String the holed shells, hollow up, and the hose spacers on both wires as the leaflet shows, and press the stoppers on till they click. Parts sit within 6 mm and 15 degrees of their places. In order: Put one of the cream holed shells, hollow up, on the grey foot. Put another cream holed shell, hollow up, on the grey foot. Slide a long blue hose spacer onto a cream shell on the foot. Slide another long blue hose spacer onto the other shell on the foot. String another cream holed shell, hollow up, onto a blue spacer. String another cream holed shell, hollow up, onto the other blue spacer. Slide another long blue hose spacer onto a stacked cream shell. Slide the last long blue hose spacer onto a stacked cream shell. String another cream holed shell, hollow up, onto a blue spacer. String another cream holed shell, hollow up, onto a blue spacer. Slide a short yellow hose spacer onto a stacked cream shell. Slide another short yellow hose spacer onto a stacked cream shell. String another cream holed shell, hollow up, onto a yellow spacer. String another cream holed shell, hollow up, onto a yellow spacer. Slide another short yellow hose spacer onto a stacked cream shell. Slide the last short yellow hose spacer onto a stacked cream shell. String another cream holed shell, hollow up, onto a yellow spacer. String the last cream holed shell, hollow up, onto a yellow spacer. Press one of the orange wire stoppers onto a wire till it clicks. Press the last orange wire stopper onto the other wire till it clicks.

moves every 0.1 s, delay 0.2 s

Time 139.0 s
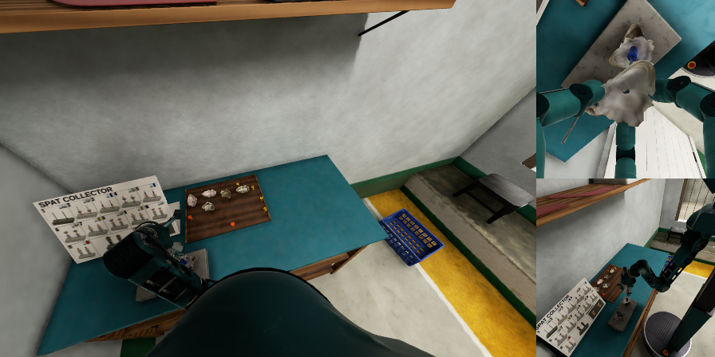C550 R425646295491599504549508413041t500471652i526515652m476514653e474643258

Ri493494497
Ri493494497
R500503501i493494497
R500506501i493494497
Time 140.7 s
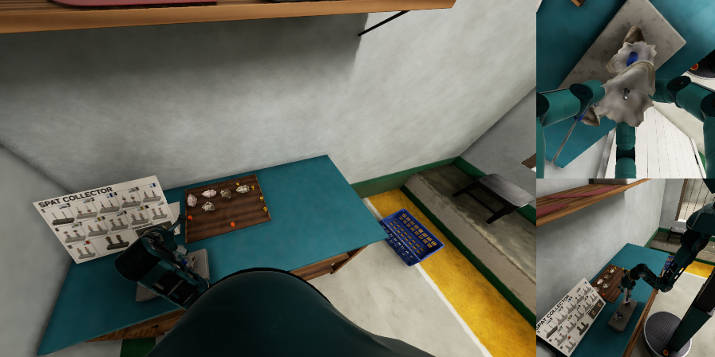C550 R425655295490599504549509413041t500471652i526515652m476514653e480645256

R500524499t500502499i498498499m502499499
R500511500t500499500i501500500m499500500
Rt500499500i501501500m499501500
Rt500498500i501501500m498501500
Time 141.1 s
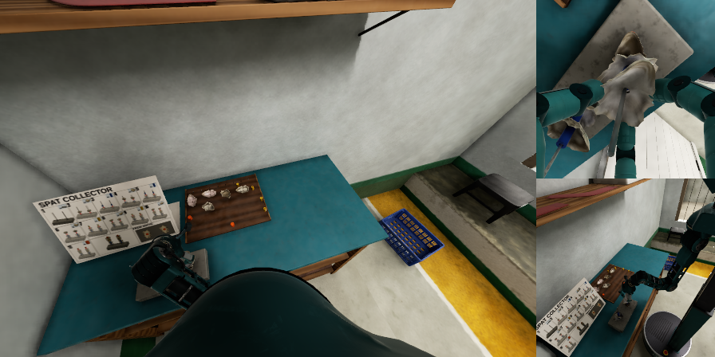C550 R425667295490599504549508413041t500471652i526515652m476514652e488648251

R500500500t500498500i502501500m498501500
Rt500495500i505503500m494503500
Rt500492500i507504500m492505500
Ri505503500
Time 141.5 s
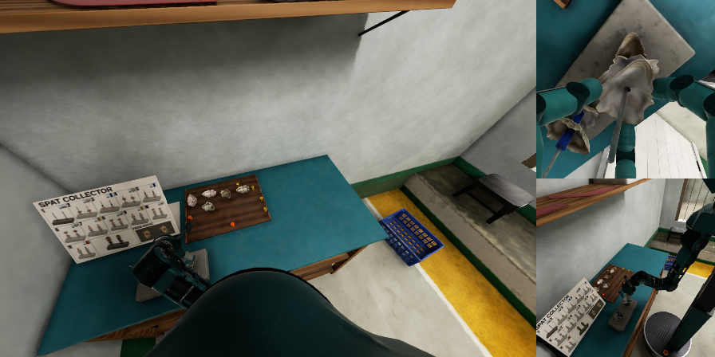C550 R425668295490599504549509413047t500468652i529517652m473515653e489648251

Ri502501500
hold
R500491500
R500477500
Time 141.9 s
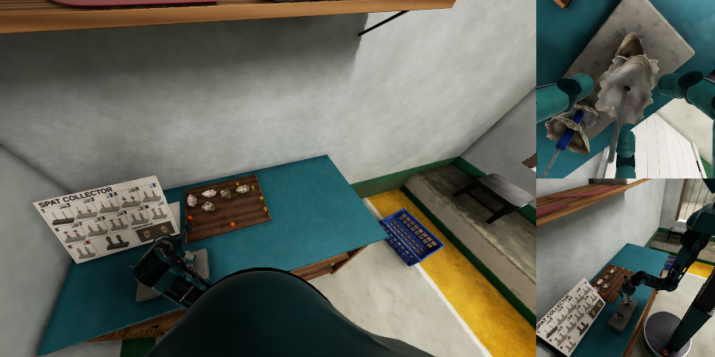C550 R425668295490599504549509413062t500461652i534520652m466520653e489648251

R500464502500501500500
R500457504500502499500
R500465514499507499500
R500482529498514499500
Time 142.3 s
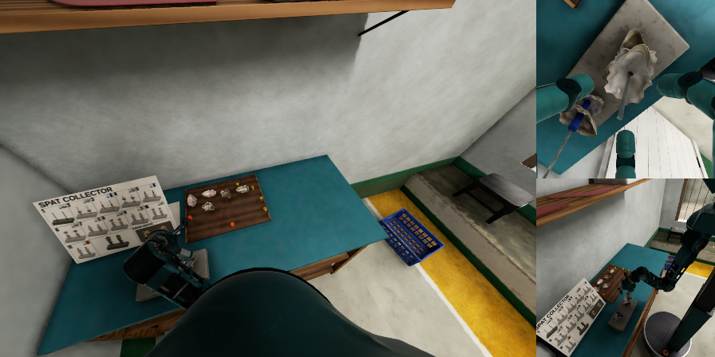C550 R425657295490599505548509413062t500460652i534520652m466520653e484647254

R500496540498518499500
R500502544499519499500t500501500m501500500
R501505544499519499500
R501507545499519500500
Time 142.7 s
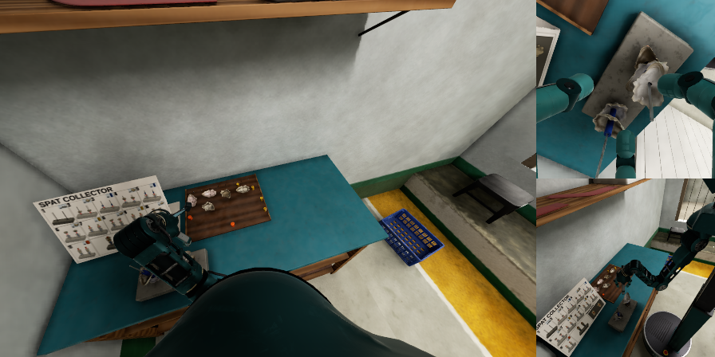C550 R425650308492600504529506405062t500460652i534520652m466520653e474642262

R500509545500518500500t500502500i497498500m504498499
R500510547500518499500t500501500i499499500m501500500
R501512549500519499500
R501513550500519500500
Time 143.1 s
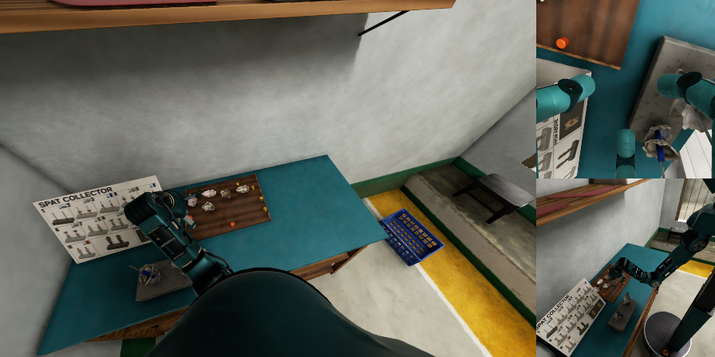C550 R426653328494600504502504400058t500462652i533519652m468519652e470637272

R500514550499518500500
R500515550499518499500
R500515546500517499500
R500514541501514500500
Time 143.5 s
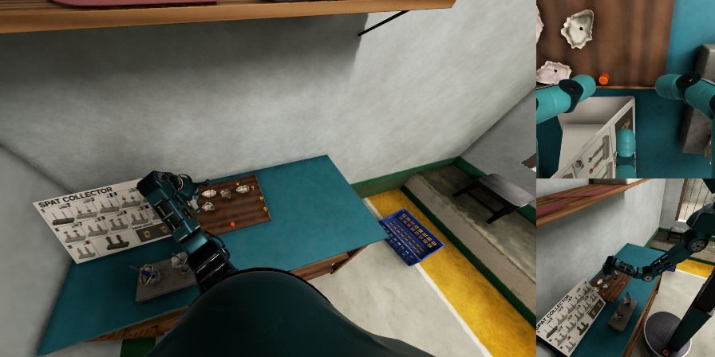C550 R426658346496600503477502403059t500462652i533519652m467519653e465628284

R499512534501511500500
R500510527500509500500
R500507517500506500500
R500503507
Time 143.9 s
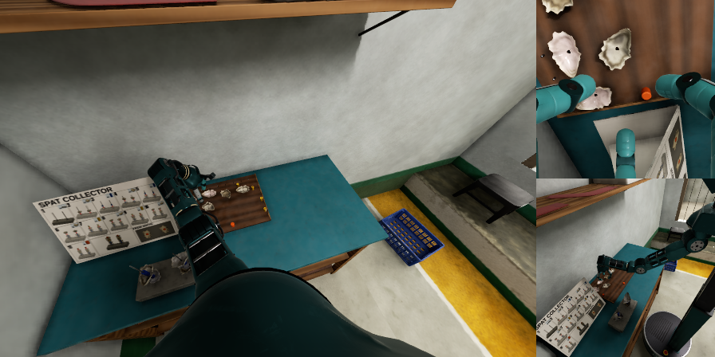C550 R426665366498600502455501411059t500462652i533519652m467519653e461615296

hold
hold
hold
hold
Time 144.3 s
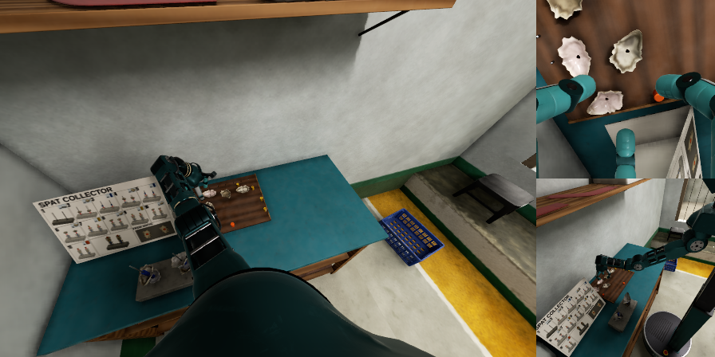C550 R426666369498600502452501412059t500462652i533519652m467519653e459609300

R500503500
R500509500e500510499
R500517500e500520499
R500523500e500525499
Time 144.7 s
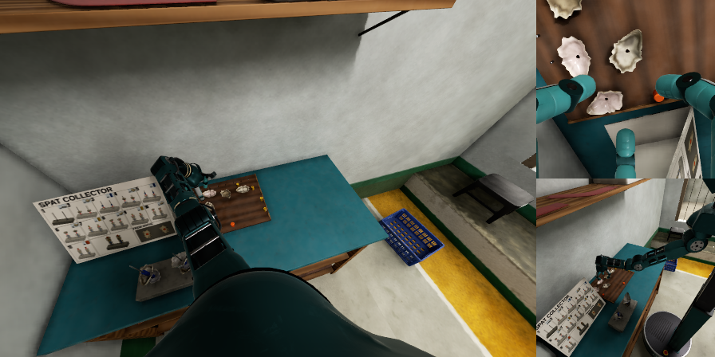C550 R426667369498600502452501412059t500462652i533519652m467519653e459609300

R500526500e500523500
R500526500e500522500
R500524500e500522500
R500522500e500522500
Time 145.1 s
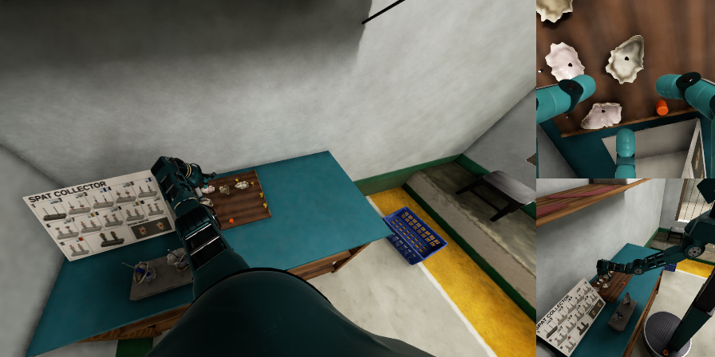C550 R426667369498600502452501412059t500462652i533519652m467519653e459609300

R500517500e500522500
R500509500e500516500
R500503500
hold
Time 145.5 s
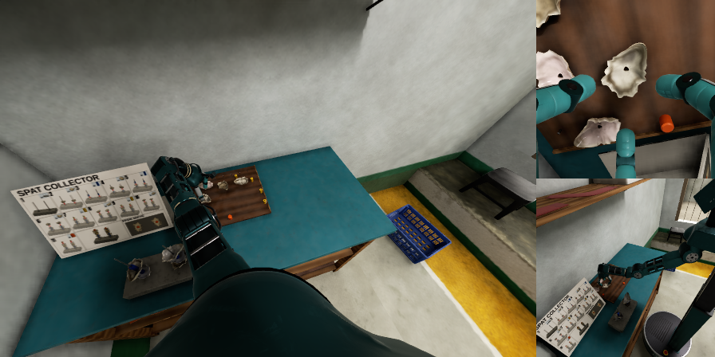C550 R426666369498600502452501412059t500462652i533519652m467519653e459608300

hold
hold
R500503500
R500514500
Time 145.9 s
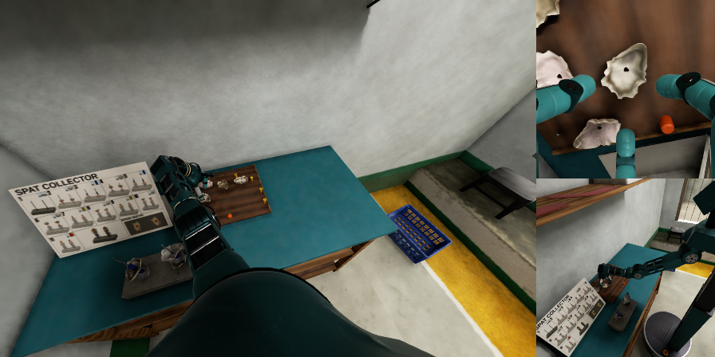C550 R426666369498600502452501412059t500462652i533519652m467519653e459609300

R500525501501500501500t500501500i499499500m501499500
R500526501t500504499i496498499m505497499
R500521500t500501500i499499500m501499500
R500513500
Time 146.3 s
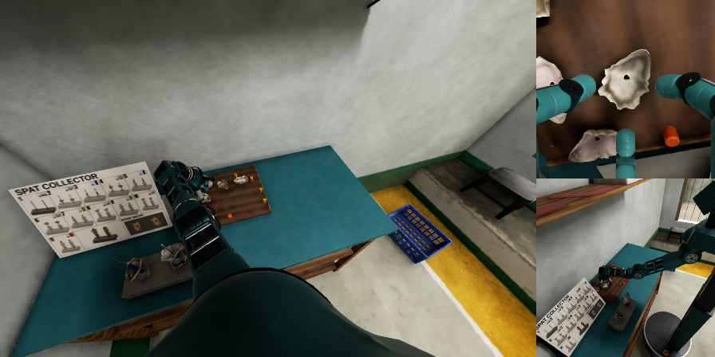C550 R426673369498600503452502412058t500463652i532519652m468519653e459609300

R500508500
R500504500
hold
hold
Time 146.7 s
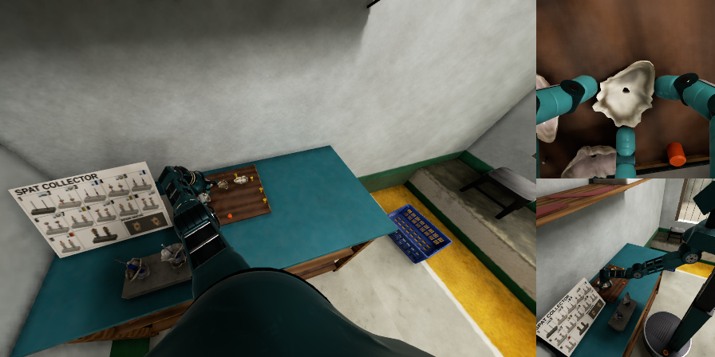C550 R426678369498600503452502412055t500464652i531518652m469518653e459608301

Rt500503500i498499500m503499500
Rt500505500i496498500m504497500
Rt500505500
Rt500505500i497498500m504497500
Rt500505500i497498500m504497500
Rt500505500i496498500m504497500
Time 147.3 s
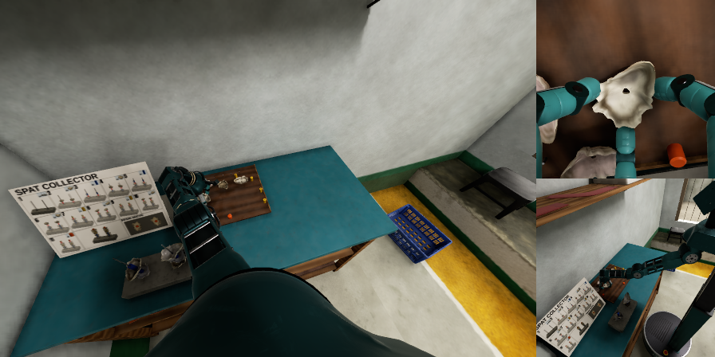C550 R426679369498600503452502412049t500468652i529517652m472516653e459608301

R500499500t500501499i499499499m502499499
R500497500t500504498i495497498m506497497
R500493500t500507497i492495497m509495496
R500486500
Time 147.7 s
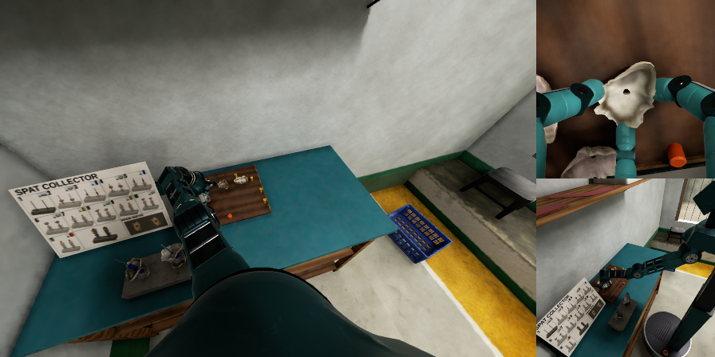C550 R426678369498600503452502412043t500471653i527516652m475515653e459608301

R500481500m507496498
R500477500
R500477499
R500486499
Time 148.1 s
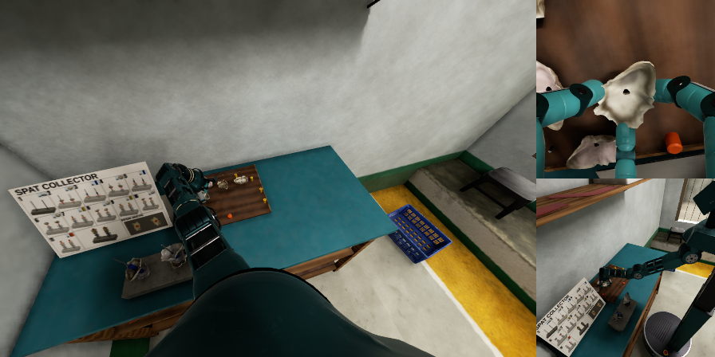C550 R426673369497600504452502412041t500471652i526515652m476514652e460609300

hold
hold
R500499501
R500498499
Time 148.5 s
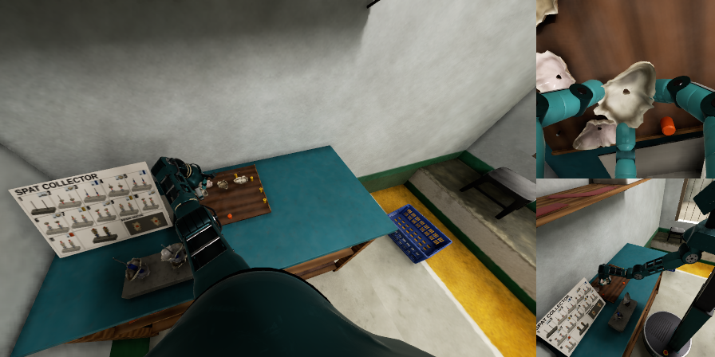C550 R426667369498600503452502412041t500471652i526515652m476514652e460610300

R497490491500496500500
R493482482501492500500
R490475473501488500500
R488472466501486500500
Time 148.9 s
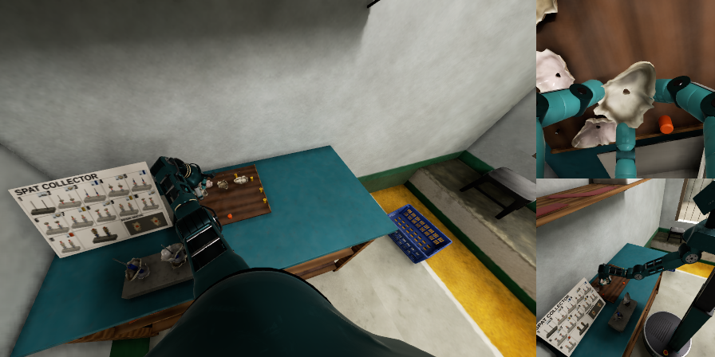C550 R425665367498600503454502411041t500471652i526515652m476514652e460612298

R486470462501484500500
R485471460501483500500
R485472459501482499500
R485473459501482499500
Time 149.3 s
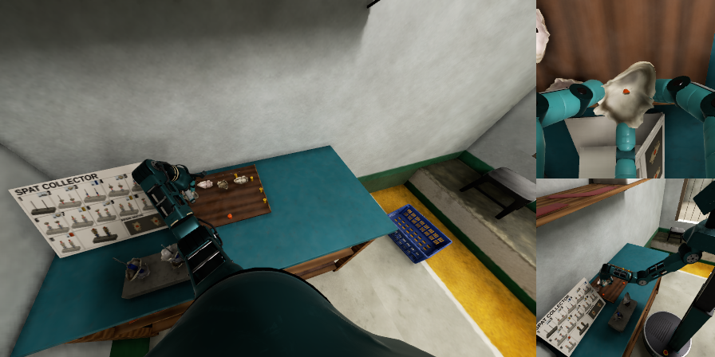C550 R420653354496600505473504404041t500471652i526515652m476514652e460620290

R484475460501482500500
R484477460501482500500
R485478460501482500500
R485479461501482500500i494495498m507495497
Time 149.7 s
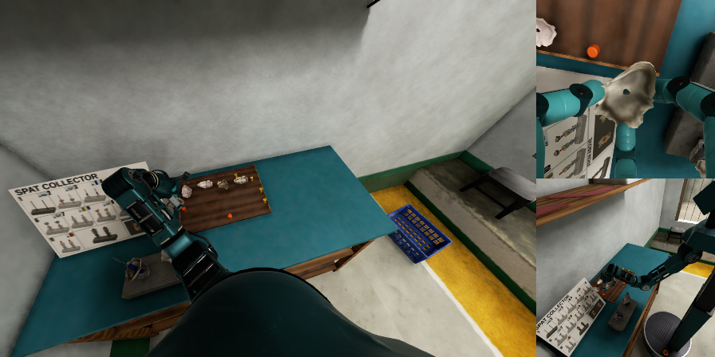C550 R415643339495600507496507400041t500471652i526515652m476514652e458625281

R485481461501482500500i494495498m507495497
R485483461501482500500i494495498m507495497
R485485461501482500500i494495498m506495498
R486487461501482500500i494495498m506495498
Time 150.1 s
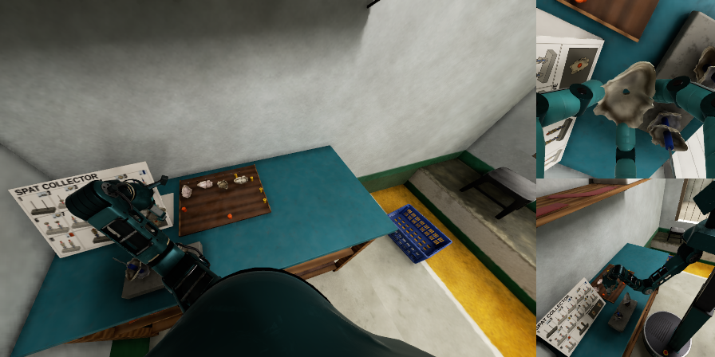C550 R408634321493599508522509403041t500471652i526515652m476514652e454626274

R486489461501482500500i494495498m506495498
R486492462501483501500i494495498m506495497
R486495464500483501500i494495498m506495497
R488498466500484500500i494495498m506495497
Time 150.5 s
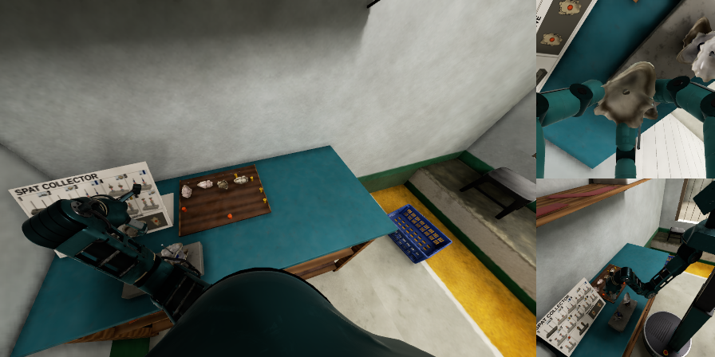C550 R401627302491599508550512414041t500471652i526515652m476514652e450626267

R490500472501487500500i494495498m506495498
R492502478501490500500i494495498m506495498
R495502488i494495498m506495498
R499501497499498500500i495494498m506495498
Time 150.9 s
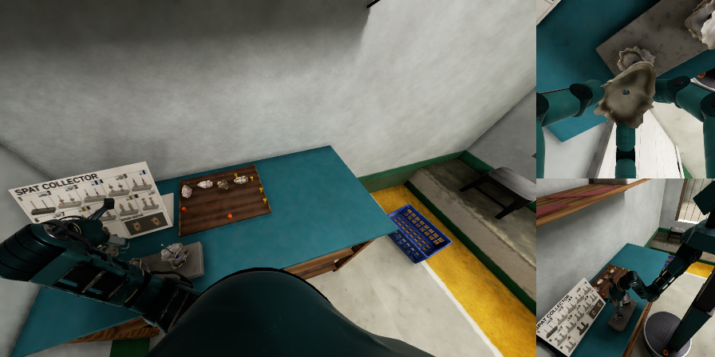C550 R396626288489599507569513429041t500471652i526515652m476514652e449627260

Ri495494498m506495498
R500499501i495494498m506494498
R500500500i495494498m506494497
R501503499i495494498m506494497
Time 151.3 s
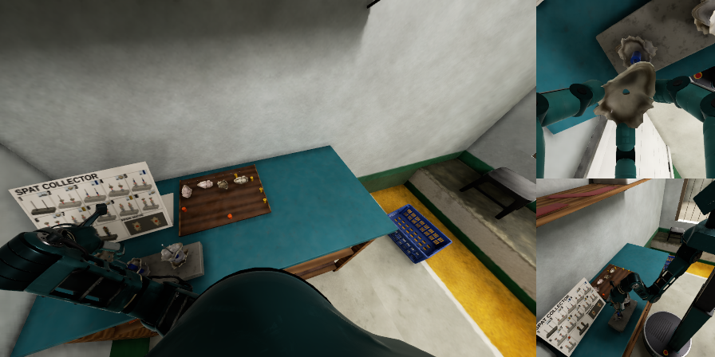C550 R395626285488599507572513432041t500471652i526515652m476514652e449627259

R501506500i495494498m506494497
R501507500i495494498m506495498
R501507500i495494498m506495498
R500506500i495494498m506495498
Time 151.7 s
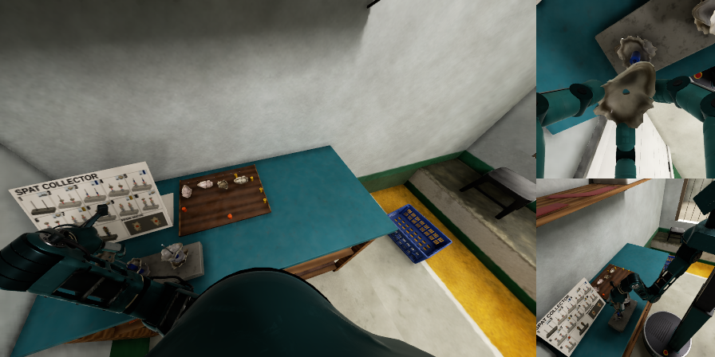C550 R395628285488599507572513432041t500471652i526515652m476514652e449628259

R500504500i495494498m506494498
R500502500i495494498m506494498
Ri495494498m506494498
Ri495494498m506494497
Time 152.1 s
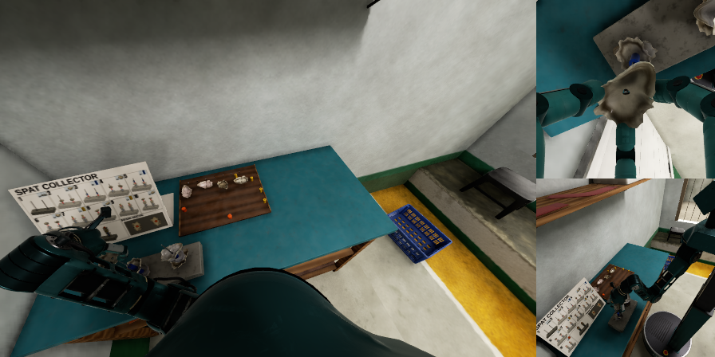C550 R395630285488599506572513432041t500471652i526515652m476514652e451629258

Ri495494498m506494497
R500503500i495494498m506494497
R500516500i495494498m505494498
R500530500i495494498m505494498
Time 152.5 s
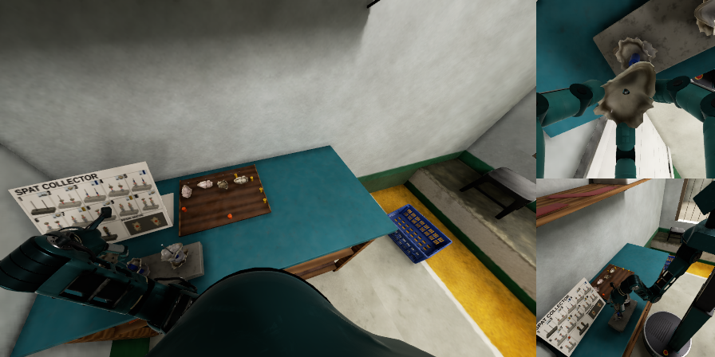C550 R395630285488599506572513432041t500471652i526515652m476514652e451629258

R501537500i495494498m505494498
R500536500t500505498i496495498m504496498
R500524500t500502499i499498499m501499499
R500511500t500499500i501500500m499500500
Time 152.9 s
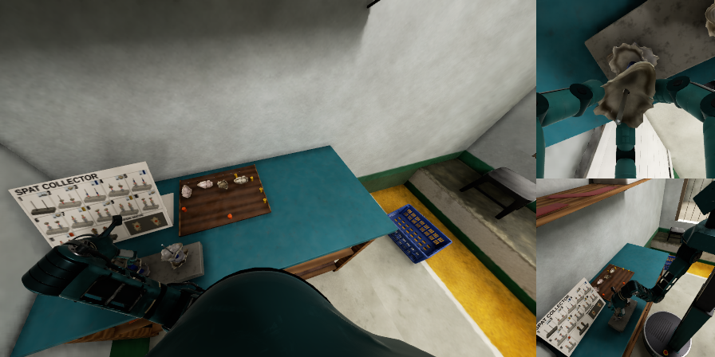C550 R395643285489599506572513432041t500471652i526515652m476514652e457634256

Rt500499500i501501500
Rt500498500i502501500m499501500
Rt500498500i502501500m498501500
Rt500495500i505503500m494504500
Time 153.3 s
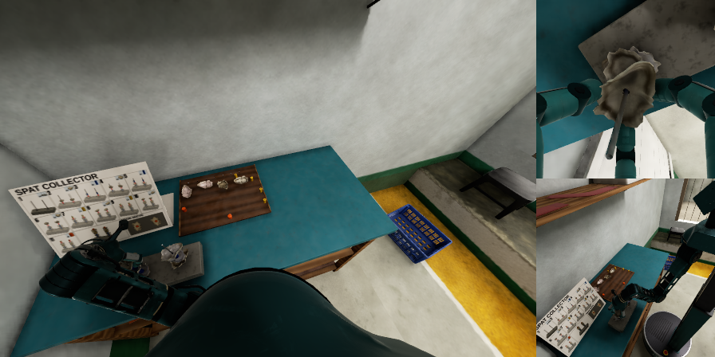C550 R395648285488599506572513432044t500470652i527516652m475515652e461637255

Rt500493500i507504500m492505500
Rt500494500i505503500
hold
R500498500
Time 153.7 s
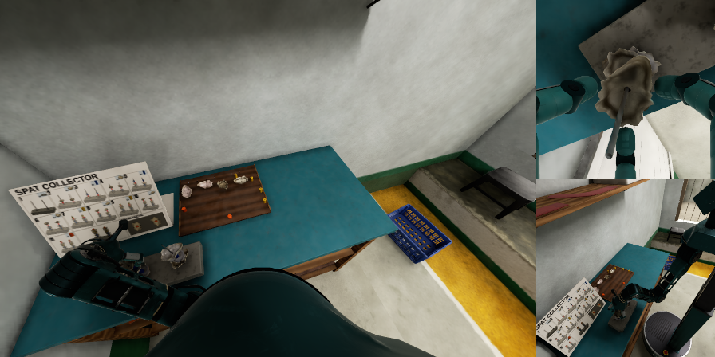C550 R395648285488599506572513432058t500463652i533519652m468518652e461637255

R500492500e501492499
R500483500e502483499
R500476500e501477499
R501474499e499477500
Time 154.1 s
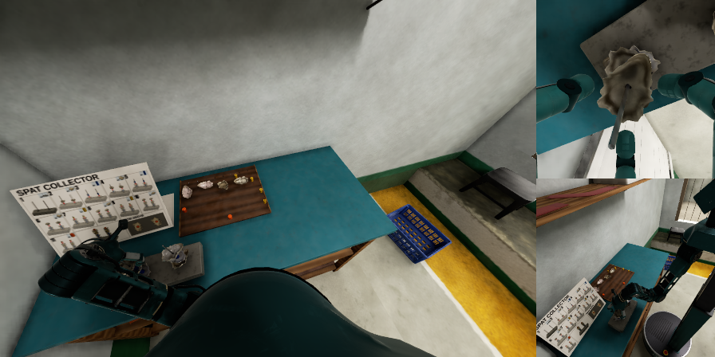C550 R395647285488599507572513432062t500461652i534520652m466520652e461638255

R500474500e498478500
R500476500e499479500
R500479500e500479500
R500482500e502480499
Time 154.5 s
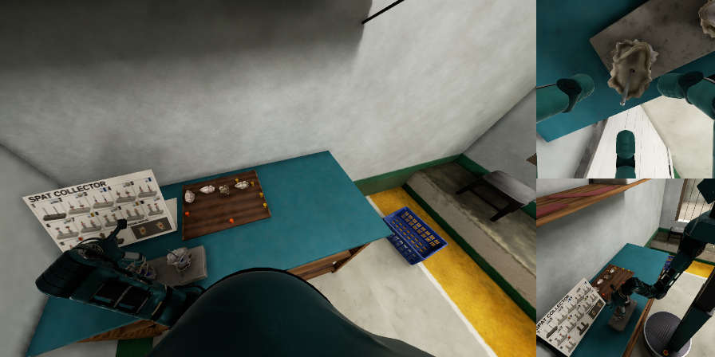C550 R395646285488599507572513432062t500461652i534520652m466520652e461638255

R500488500e504484498
hold
hold
hold
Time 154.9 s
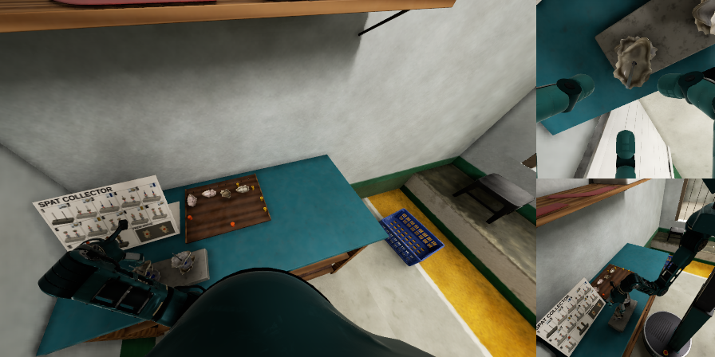C550 R395647285488599507572513432062t500461652i534520652m466520652e461637255

hold
hold
R506488504500503501500
R514479510500507501500
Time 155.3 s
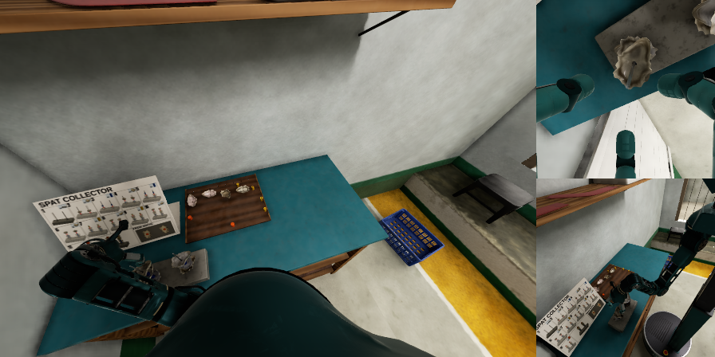C550 R395648285488599507572513432062t500461652i534520652m466520652e462637255

R525483520499512500500
R536495528499516500500
R541506531499518500500t500503500i496498500m505497499
R542512531499519500500t500502500i499499500m502499500
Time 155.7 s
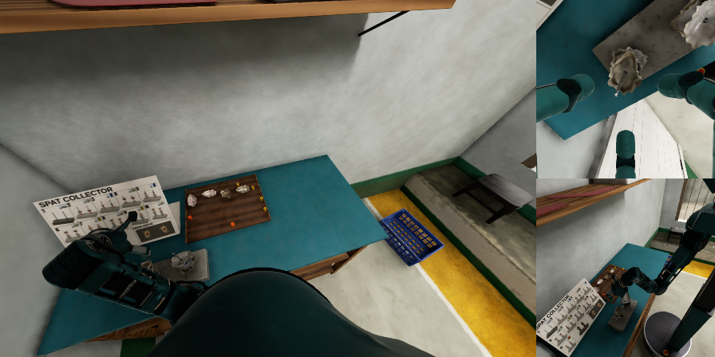C550 R401642289488599507565513425062t500461652i534520652m466520652e461636258

R541515531499519500500i498499500m502499500
R540517530499519500500t500505499i494497499m506497499
R538519529499519499500t500504500i497498500m504498500
R538519528499519499500t500504501i497498501m503498501
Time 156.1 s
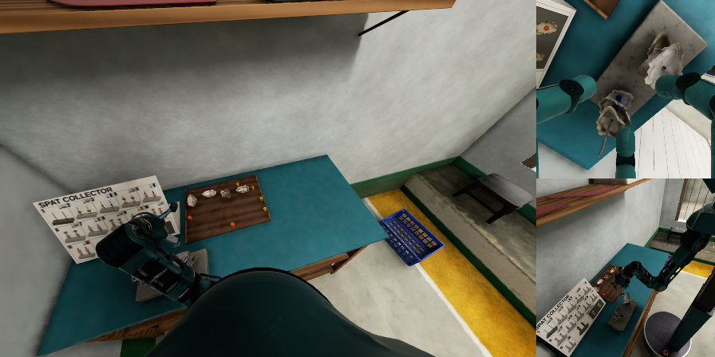C550 R420647304489599508539512409057t500463652i532518652m468518652e470641261

R537519528500519500500t500503501i497499501m503498501
R537520528500519500500t500504500i497498500m504498500
R537521528500519500500t500505500i496497500m505497500
R537520528500519500500t500505500i496498500m505497500
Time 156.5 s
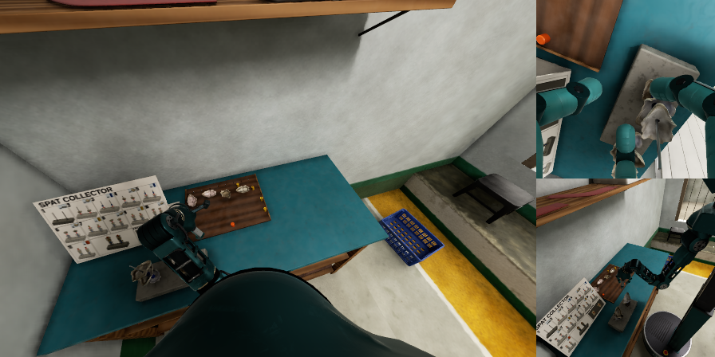C550 R437656317492599510511510401046t500469653i527516652m473515653e480644262

R537520527500519500500t500505500i496498500m504497500
R537520528500519500500t500505500i496498500m505497500
R537521528500519500500t500504500i496498500
R537521528500519501500t500501500i498499500m501500500
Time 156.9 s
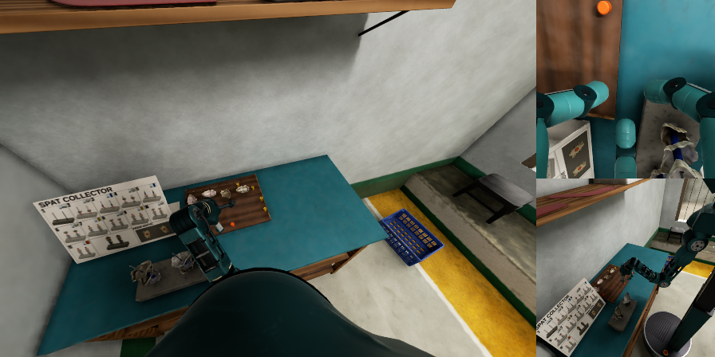C550 R453664329494599511483509402034t500475653i523513652m479512653e487646263

R538521529500519501500t500504499i495497498m505497498
R539521530500519500500t500501500i498499500m501500500
R539521530500519500500t500502499i498499499m503498499
R540521530500519500500t500499501i500500501m498501501
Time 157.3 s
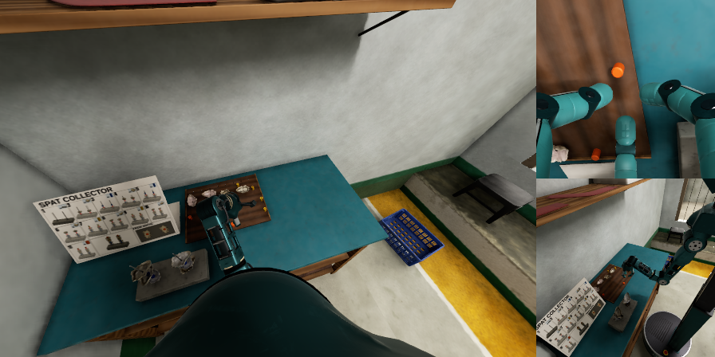C550 R469674342496599511456508411025t500479652i519511652m483510652e491646266

R540520531500519500500
R539519530500518501500
R535516527500515501500
R531513524500513500500
